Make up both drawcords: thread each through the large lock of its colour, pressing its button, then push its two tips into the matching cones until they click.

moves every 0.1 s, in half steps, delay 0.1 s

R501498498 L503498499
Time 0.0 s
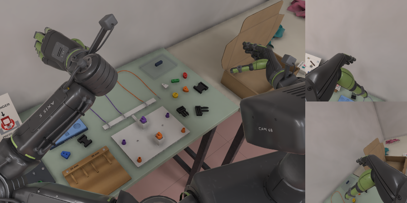C548 R584649434422538550546481586096t515488623i521606624m504606625r487607622l472604602e643703372 L458618401498558581594529481096t515512623i521394624m504394625r487393622l472396602e438641314

B502498505
R503498499 B506492517
L503498499 B513484534
B519477549
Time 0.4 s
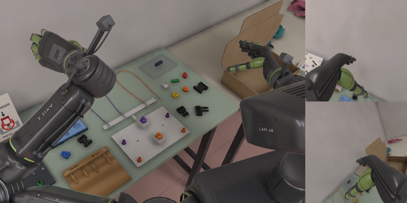C548 R580648436421538548543480588096t515488623i521606624m504606625r487607622l472604602e642702375 L456618398496558581594529484096t515512623i521394624m504394625r487393622l472396602e439641312

B523473559
B525470565
B525470566
B524472562
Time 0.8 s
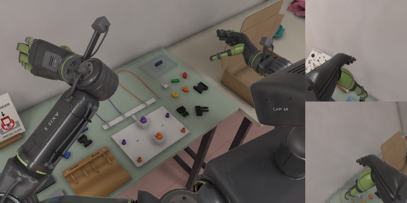C548 R562649452413538530524481595096t515488623i521606624m504606625r487607622l472604602e634702406 L448618389479558578595530504096t515512623i521394624m504394625r487393622l472396602e449641299

B520476552
B515482540
B509490524
hold
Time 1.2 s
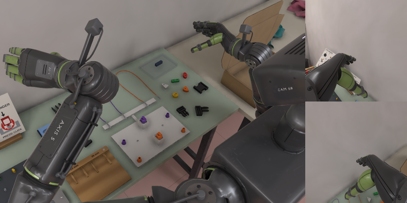C548 R549649460410538519512481597096t515488623i521606624m504606625r487607622l472604602e627702421 L444618383469558575594530515096t515512623i521394624m504394625r487393622l472396602e455641294

hold
hold
hold
hold
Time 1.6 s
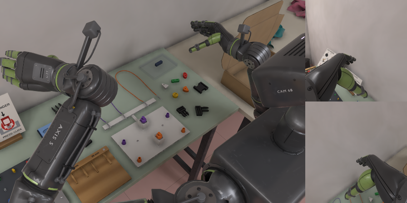C548 R548649458410538519512481597096t515488623i521606624m504606625r487607622l472604602e625702422 L443617381469558575594529516096t515512623i521394624m504394625r487393622l472396602e456641293

hold
hold
hold
hold
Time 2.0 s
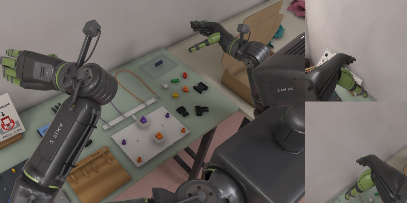C548 R548649459409538518512481597096t515488623i521606624m504606625r487607622l472604602e625702422 L443618382469558575594529516096t515512623i521394624m504394625r487393622l472396602e456641293

hold
hold
Li499500500m500510500r500504501
Li497500500m500534493r500524499l501512505
Li495500500m501554471r501557481l505543504
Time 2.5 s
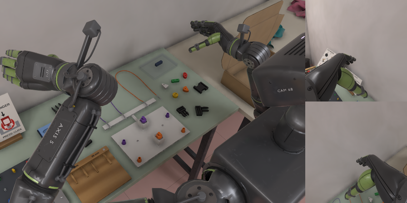C548 R548649459410538518512481597096t515488623i521606624m504606625r487607622l472604602e625702422 L443618382469558575594529516096t515512623i520394624m504401625r487397622l472396603e456641293

Li495500500m502547457r502558455l507562480
L503498499m502525463r503535451l505548456
Lm501507481r501510470l502520459
Lm500502493l500501478
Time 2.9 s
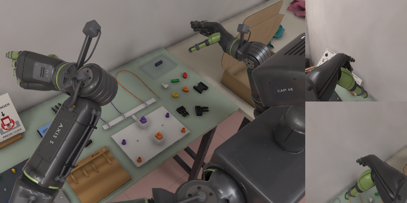C548 R548649459410538518512481597096t515488623i521606624m504606625r487607622l472604602e625702422 L443618382469558575594529516072t515512623i515395624m506455584r490459580l478460583e456641293

Lm500500495r500500498l500499493
Lr500500498l500499497
Rm500498500 Ll501500498
Ri498500500m500481499r500489501l500498501 Lr500500498l501500499
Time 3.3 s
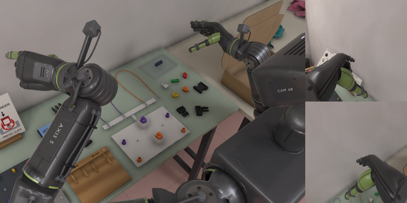C548 R548649459410538518512481597096t515488623i521606624m504606625r487607622l472604602e625702422 L443618382469558575594529516072t515512623i515395624m506456575r490461569l478461561e456641293

Ri496500500m500456485r500458494l502476507 Lr500500498
Ri495500500m502446462r502437467l506446496
Rm502461457r503451448l507440468
Ri498500500m502484471r502479458l505464455 Lr500499499
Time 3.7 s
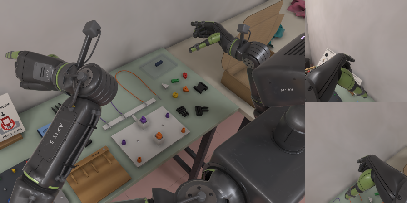C548 R548649459410538518512481597076t515488623i517605624m505552598r489548601l476560605e625702422 L443618382469558575594529516072t515512623i515395624m506456574r490461568l479461560e456641293

Rl501490466
Rm500499494l500501485 Lr500499499
Rm500500495r500500498
Rr500500498l500501497
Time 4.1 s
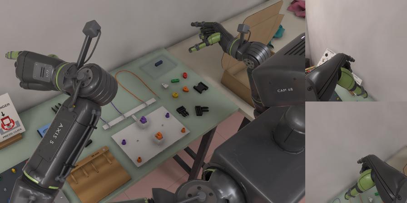C548 R548649459410538518512481597072t515488623i515605624m506543577r490539570l478538562e625702422 L443618382469558575594529516072t515512623i515395624m506456574r490460567l479461560e456641293

Rr500500498
Rr500500498
Rt500502501i500498501r500501498 Lt500498501i500504501
R498502499503494497500t500512502i500489502l501500500 L513506501499504497500t500495502i500510502
R492508499509486495500t500512501i500488501 L524516504497510497500i500510501
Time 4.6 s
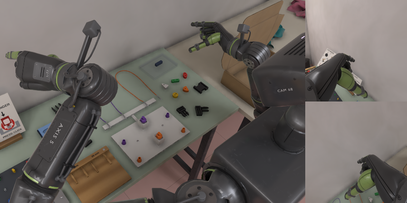C548 R548649459409538518511481597070t515489623i515604624m506544574r490540567l478539560e626702422 L443618382469558575594529516069t515511623i515397624m506456574r490460567l479461560e456642293

R487514499512478492500t500512501i500490500 L536526507498514495500t500495501i500507501
R485520500514472489500t500507500i500495497 L544534508497516492500t500495500i500505500
R482520501516470489500i500491488 L548538510497520492500t500496500i500505499
R480520500516468489500t500501497i501488482 L548538510497520492500t500496500i500504498
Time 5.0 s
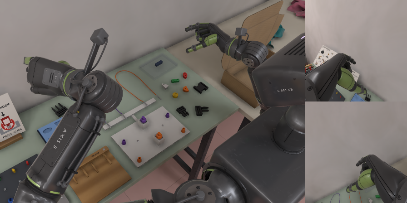C548 R545653459410544506492471596048t515504626i515589624m506544574r490540567l479539560e634701422 L452625384481561577597525504057t515504625i515408626m506456574r490460567l479461560e456644291

R481520498516468487500t500505493i501490486 L548538510497520492500t500496500i500505493
R481522498516470487500t501511485i501491493 L548538510497520492500t500496500i500505492
R479522498516470489500t501510484i501490499 L548538510496520489500t500496500i500504493
R479520498517468490500t500510489i501488500 L548538510496520489500t500496498i500504492
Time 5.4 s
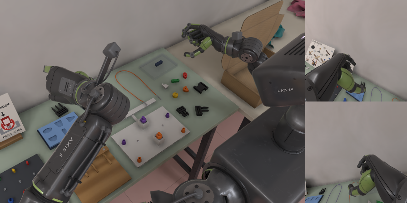C548 R541658458414551492470463588034t516511618i516575608m506544574r490540567l479539560e640697425 L461633386494563577598519491049t515499625i515415619m506456574r490460567l479461560e457646289

R480518500517468490500t500509495i500495500 L547536512497520492500t499496497i500504493e502506490
R478518499516470487500t501511499i501495500 L548538510497520492500t500495493i501504493
R479520498516470487500t501510500i500496500 L548538510497520492500t500496492i501504496
R480520496516470487500t501507500 L548538510495520491500t500495491i501504498
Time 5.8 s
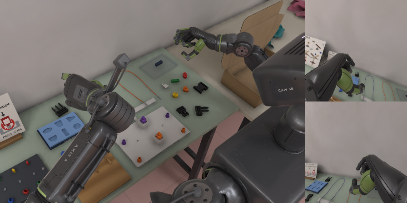C548 R536663458423560479447457573016t517523607i517566608m506544574r490540567l479539560e644690430 L472642389510565575596512476040t515493621i516421609m506456574r490460567l479461560e457648288

R479520498516470487500t500499499i501496498r500500499 L548538510495520491500t500496492i501505500
R477520497516468489500i500499500 L547538512497520492500t500495493i500505500
R477518497516468489500t500501500 L545538511498518490500t500495494i500505500
R478518495518468488500 L546538509498518490500t501496496i501505500
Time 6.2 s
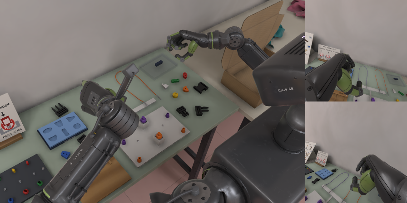C548 R531669457435570470428455553011t517527606i518561607m506544574r490540566l479539560e640685436 L483651392526566570592505461030t515487610i517427608m506456574r490460567l479461560e458652289

R478520495518470488500t500504500 L548538510497520492500t501495498i501505500
R478520495516470487500t501505498i501494497m500500499l500500499 L549538513497520492500t501495499i501505500
R477520497516470487500t500502500i500500499m500500501l500499500 L547538512497520492500t500495500i500505500
R477520497518468488500m500500501 L545542511497520492500t500496500i500505500
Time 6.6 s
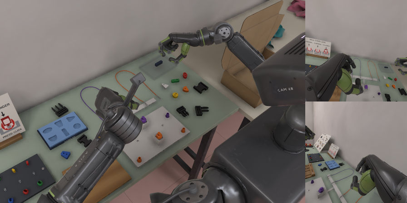C548 R526674456449579465414457528006t517531606i518561608m506544574r490540566l479539559e631682440 L494660394540566564586498449021t516481606i518433608m506456574r490460567l479461560e458657291

R477520497518470488500l500500501 L542544509497518492500t500495500i500505500
R478522495516470489500i500501501 L540546509497516492500t501496500i501505500
R478524495516470489500 L538548508497514492500t501496500i501505500
R476524494516470487500 L534552508498512495500t501496500i501505500e507524505
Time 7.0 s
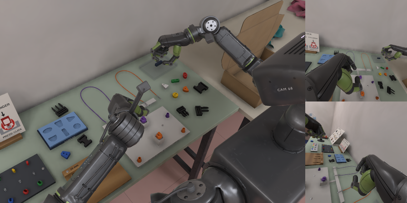C548 R521680455467588465407464498006t517532606i518562608m506544575r490540566l479539560e617678443 L505671397554564555576491436011t517474606i518440608m506456574r490460567l479461560e460665293

R476528494516470487500 L529554508498512495500t500495500i500505500
R476532494518470488500 L525556507498510495500t500495500i500505500
R476534494518470488500 L522558505500508496500t500495500i500505500
R478538495516470487500 L521558502499508497500t500495500
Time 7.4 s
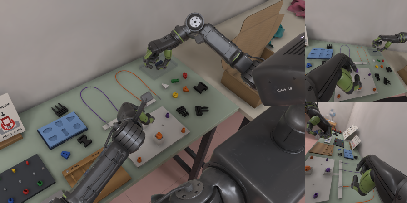C548 R517687454481594470407473475006t517532606i518562608m506544575r490540566l479539560e608675444 L510683399560563550571487431003t517469606i519445608m506456574r490460567l479461560e462669294

R478550495516470489500 L520560504499508497500t500496500
R476562494516470489500 L522558505499508497500t500496500
R478568495516472489500 L520556504499508497500t500496500
R480570496516474489500 L518550503499506497500t500496500
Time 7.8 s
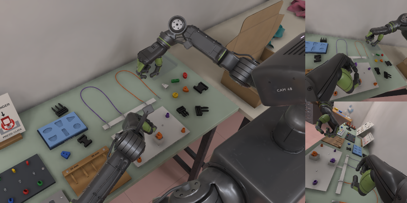C548 R511700454497598480415487449006t517532606i518562608m506544575r490540566l479539560e593671442 L516698400565562544565484426000t517463607i519448608m506457574r490460567l479461560e466677293

R486558496512480492500 L514538504499504497500t500495500
R491540496509486495500 L510526502t500499499i500502499
R496520498505492498500 L506514501500502500500t501494496i501507496m500500498r500500497l500499498
Lt501498498i501504498m500500497l501500497
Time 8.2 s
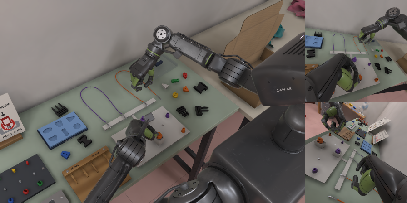C548 R509712453505599487422496437006t517532606i518562608m506544575r490540566l479539560e587670440 L518706400567561542563483424000t517460607i519448608m506457574r490460567l479461560e467680293

R503498499 L503498499m500500497r500500497l501500497
Lm500500497r500500497l500500497
R503498499500500500500 Lm500500497
Lt500498499i500502499r500499498l500499499
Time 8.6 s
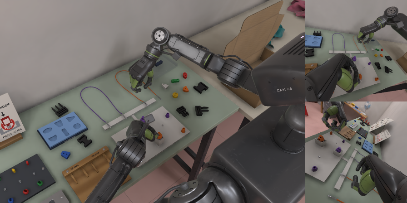C548 R509713453505599488423496436006t517532606i518562608m506544575r490540566l479539560e586670439 L518706400567561542563483424000t518460606i520449608m506456570r490460562l479461556e467681293

hold
L503496499t500499499
hold
hold
R522530490500504500500 Li501501499
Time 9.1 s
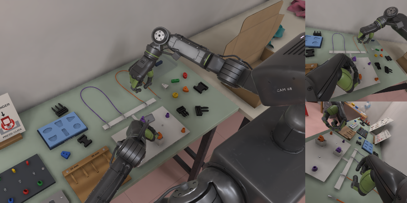C548 R509713453505599488423496436006t517532606i518562608m506544575r490540566l479539560e586670439 L518706400567561542563483424000t517461606i519449608m506456568r490459561l479460555e467680293

R538558482500510500500 L503498499
R531554483
R513532490499504502500
R502514496
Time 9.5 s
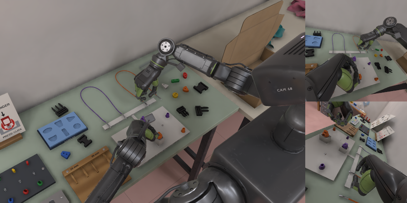C548 R514723450504599488420496440006t517532606i518562608m506544575r490540566l479539560e594678438 L518706400567561542563483424000t517461606i520449608m506456568r490459561l479460555e467680293

R501504498
hold
hold
Li500502499
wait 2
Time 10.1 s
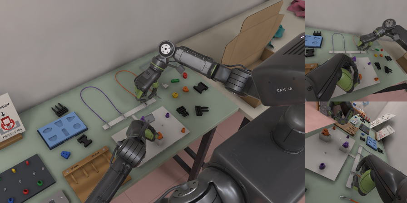C548 R514724450504599488420496440006t517532606i518562608m506544575r490540566l479539560e594679438 L518706400567561542563483424000t517461606i520449608m506456568r490459561l479460555e467681293

R503496499 Lt501498499
hold
hold
Lt500498499
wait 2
R501502498
R499504497
